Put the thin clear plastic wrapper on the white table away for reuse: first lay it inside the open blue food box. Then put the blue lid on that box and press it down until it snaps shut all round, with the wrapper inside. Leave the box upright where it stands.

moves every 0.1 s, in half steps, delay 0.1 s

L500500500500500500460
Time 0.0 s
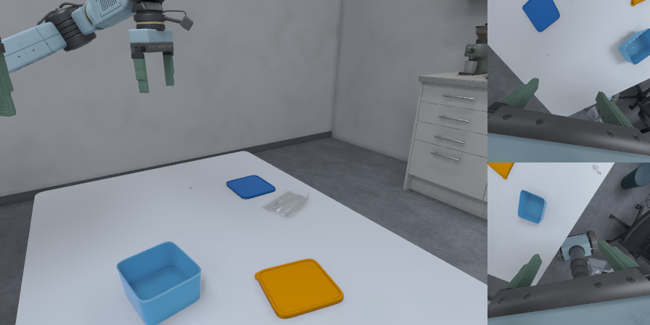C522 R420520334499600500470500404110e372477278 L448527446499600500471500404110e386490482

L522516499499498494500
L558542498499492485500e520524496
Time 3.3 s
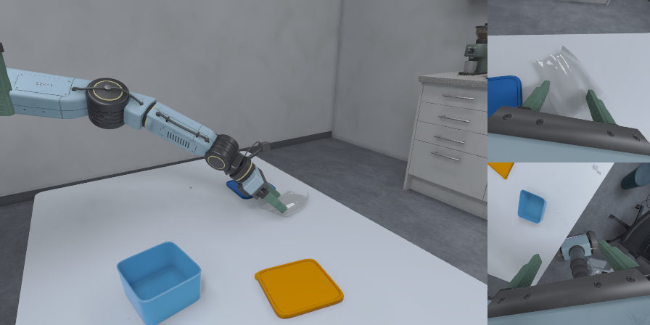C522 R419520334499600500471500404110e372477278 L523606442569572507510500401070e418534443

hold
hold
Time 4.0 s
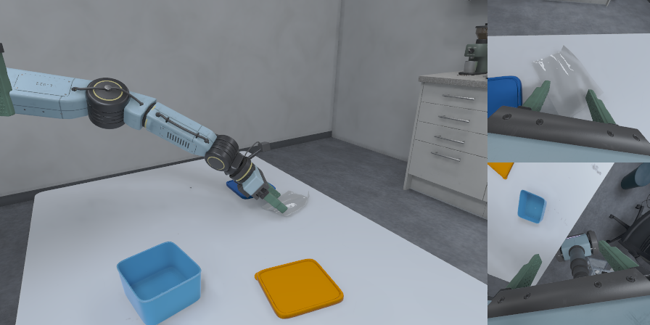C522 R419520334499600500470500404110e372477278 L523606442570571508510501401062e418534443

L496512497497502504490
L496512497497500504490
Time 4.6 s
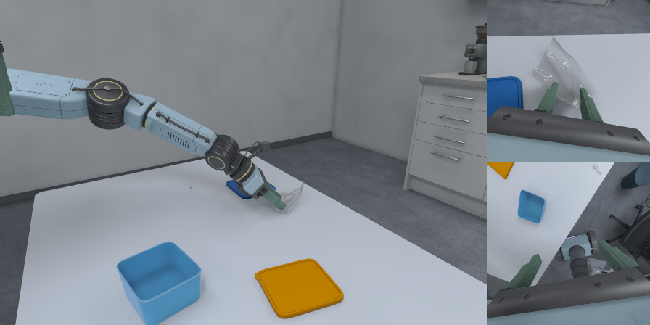C522 R419520334499600500470500404110e372477278 L523606442570571507510500400033e418534443

L496512497499500503490
L496512497499500503490
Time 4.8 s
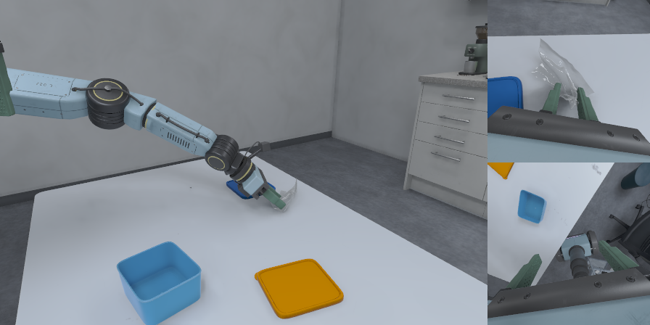C522 R419520334499600500470500404110e372477278 L523606442570571507510500400030e418534443

L495512498499500503490
L495512498499502503490
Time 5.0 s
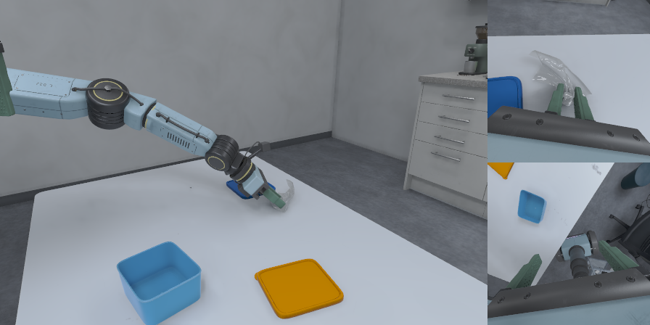C522 R419520334499600500470500404110e372477278 L523606442570571507510500401014e418534443

L496512500499502503494
L497512499499500503495
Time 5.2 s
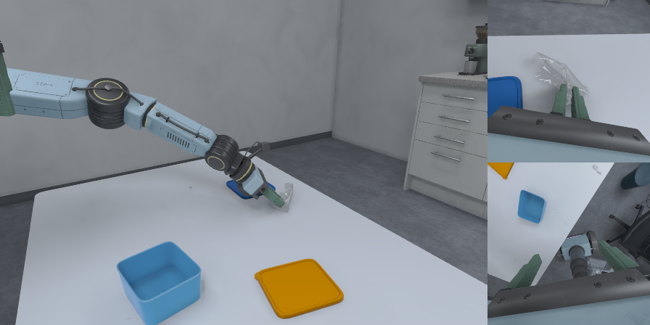C522 R419520334499600500470500404110e372477278 L523606442570571507509500400005e418534443

hold
hold
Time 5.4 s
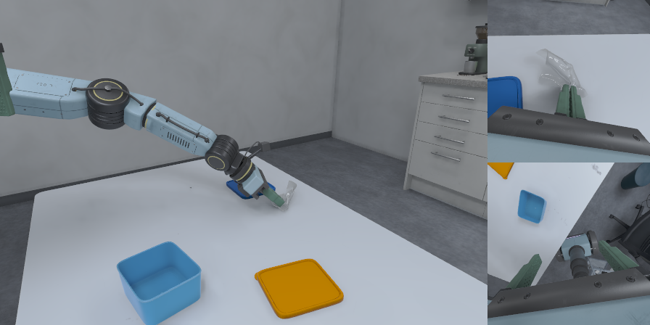C522 R419520334499600500470500404110e372477278 L523606442570571507510500400002e418534443

hold
hold
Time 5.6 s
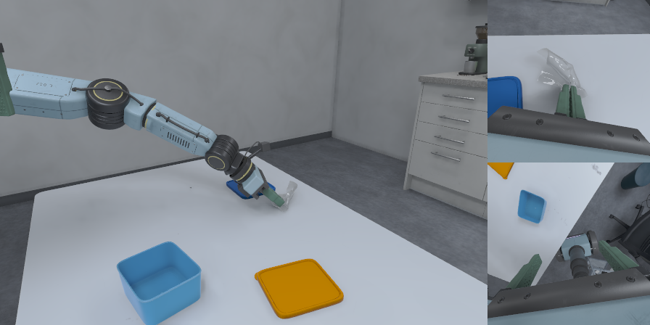C522 R419520334499600500471500404110e372477278 L523606442570571507510500400002e418534443

hold
hold
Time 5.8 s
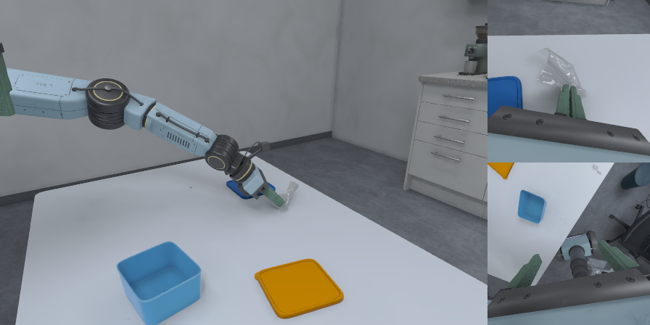C522 R419520334499600500470500404110e372477278 L523606442570571507510500400002e418534443

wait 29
L496506497
L495492498
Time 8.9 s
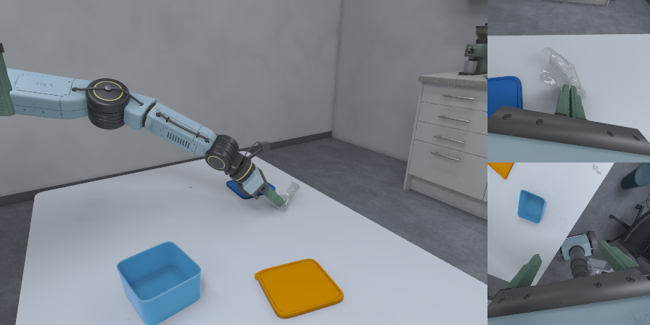C522 R419520334499600500470500404110e372477278 L523606442570571507510500400002e418534443

L493470495502504504500
L481438478502512504500
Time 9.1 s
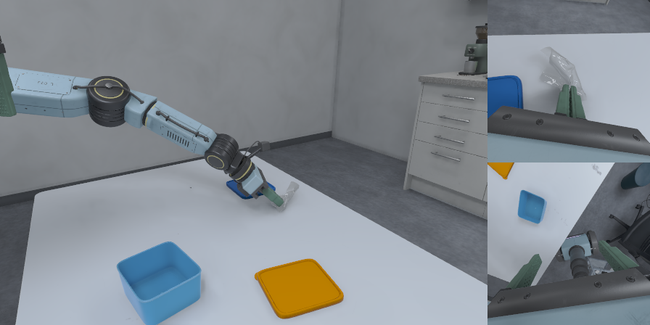C522 R420520334499600500471500404110e372477278 L523605442569572507510500400002e418533444

L469420460502522504500
L462416452505528504500
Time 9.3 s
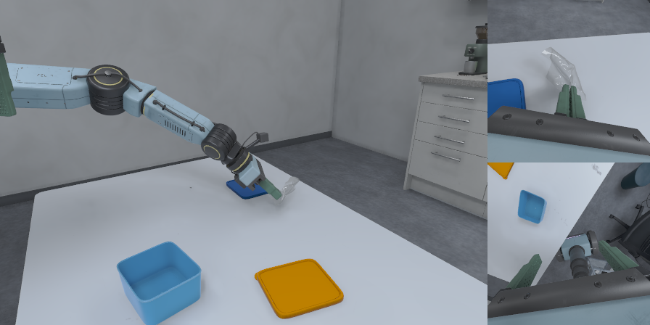C522 R420520334499600500470500404110e372477278 L520597438569573503503501400002e417526449

L457424446506530506500
L449442437506536506500
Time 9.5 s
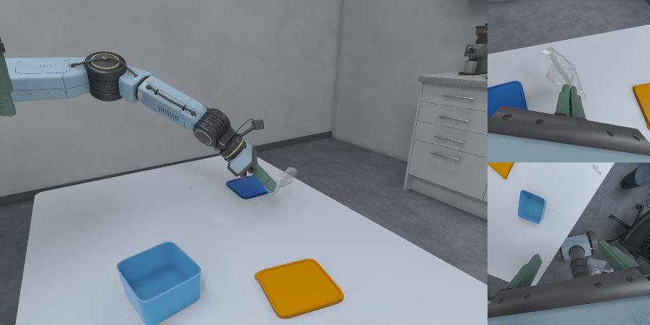C522 R420520334499600500470500404110e372477278 L517590434568573498495502400002e415519456

L441456425507546508500
L434476418509554509500
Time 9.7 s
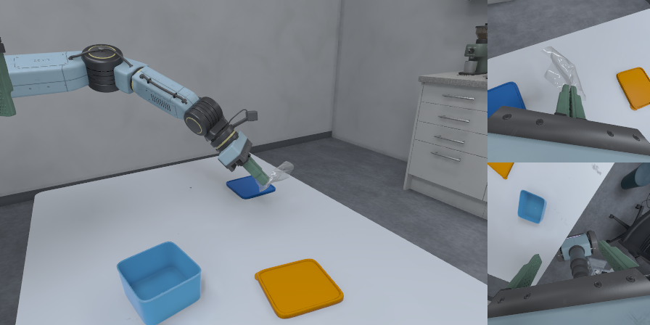C522 R420520334499600500470500404110e372477278 L510582425565575489478505403002e412514460

L431492412510558510500
L428502410510558510500
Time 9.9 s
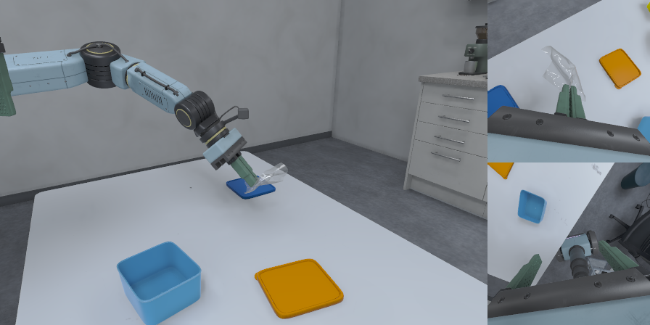C522 R420520334499600500470500404110e372477278 L503580416559578479458507410002e410512463

L426502411508558511500
L424504412508558511500e508496489
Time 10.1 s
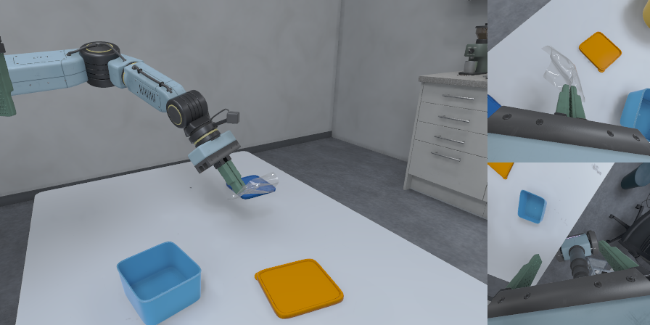C522 R420520334499600500471500404110e372477278 L495580407550581470439509421002e410512464

L423504410508560511500e511498483
L424504412509558509500e516500475
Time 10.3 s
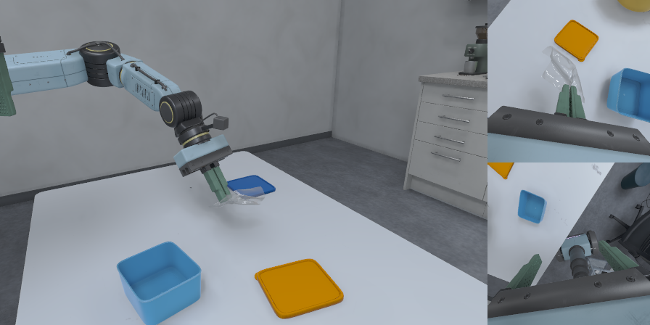C522 R420520334499600500471500404110e372477278 L487580397539584463423508437002e410512463

L424506416509558509500e519502469
L424504416510558510500e519502464
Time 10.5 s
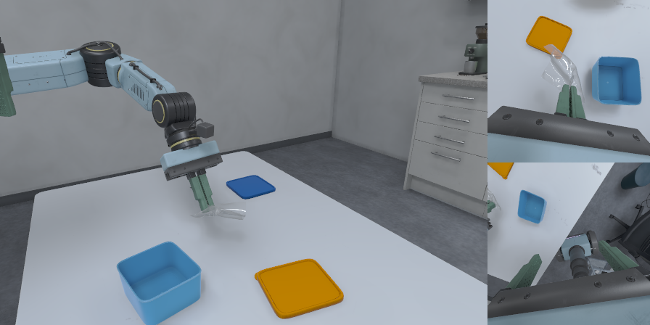C522 R420520334499600500470500404110e372477278 L478581387527587459411507456002e411511461

L424504416510556510500e522500456
L425504418508556511500e524502448
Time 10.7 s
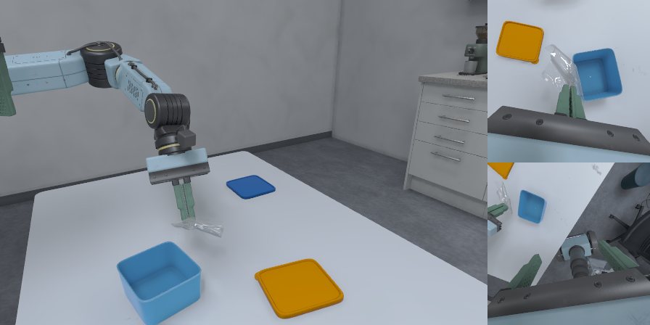C522 R420520334499600500470500404110e372477278 L470581378514589457403505477002e414512457

L435502431508550510500e522506449
L464502463505528504500e511502471
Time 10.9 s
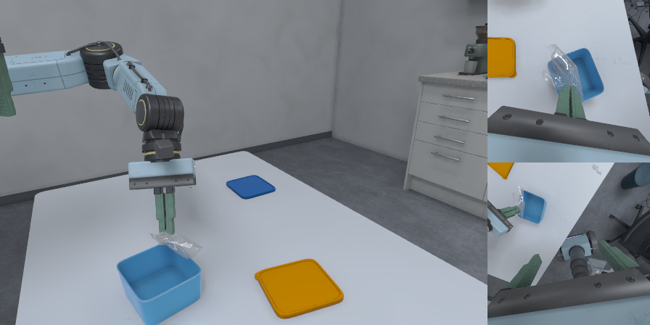C522 R420520334499600500470500404110e372477278 L462581369502591458400501498002e417512451

L489502488
hold
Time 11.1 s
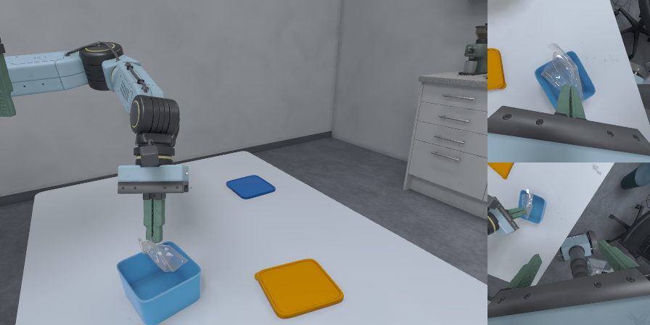C522 R420520334499600500470500404110e372477278 L459582366498592460400500506002e418512447

L500500500
hold
hold
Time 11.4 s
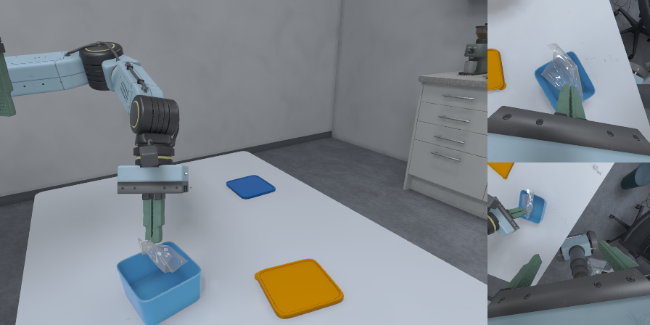C522 R420520334499600500470500404110e372477278 L459582366498591460400500506002e418512447

hold
L499518503516500500500
L497536506529500498500
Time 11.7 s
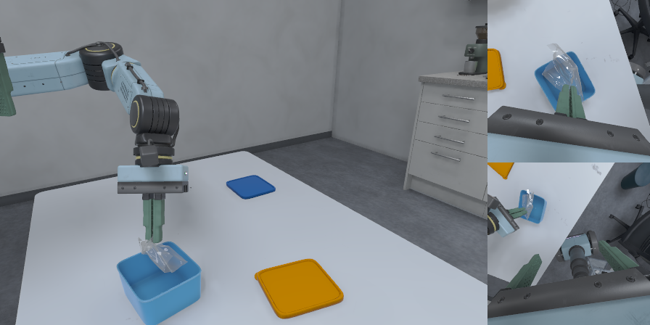C522 R420520334499600500470500404110e372477278 L459581366498591460400500505002e418512447

L497548504521500497500
L502558504
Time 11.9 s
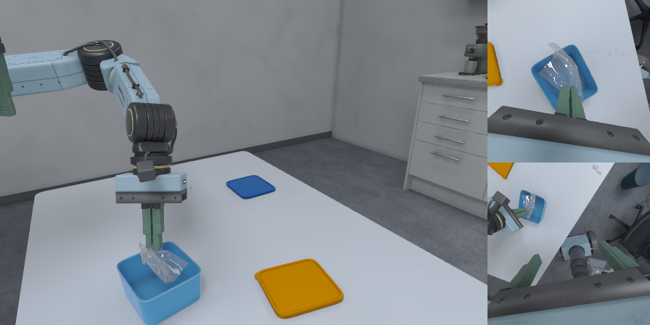C522 R420520334499600500471500404110e372477278 L458587366499596471400500506002e419511443

L502564504
L500560500e503524489
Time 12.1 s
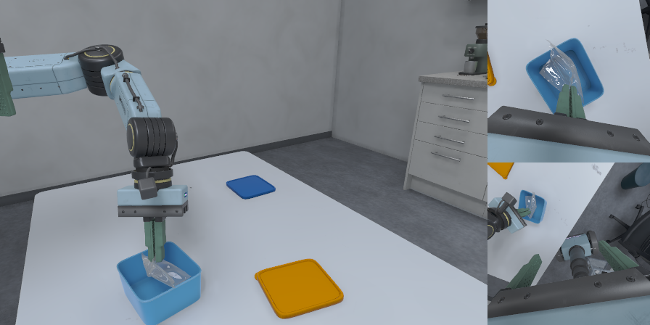C522 R420520334499600500471500404110e372477278 L458594367499596473400500506002e420514441

L501552497
L501540497
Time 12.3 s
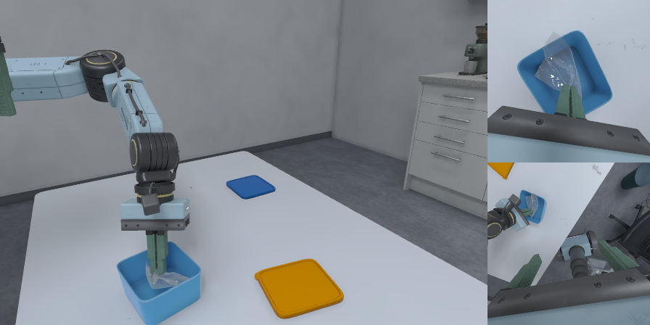C522 R420520334499600500471500404110e372477278 L458600367499596473400500506002e421517440

L501522502
hold
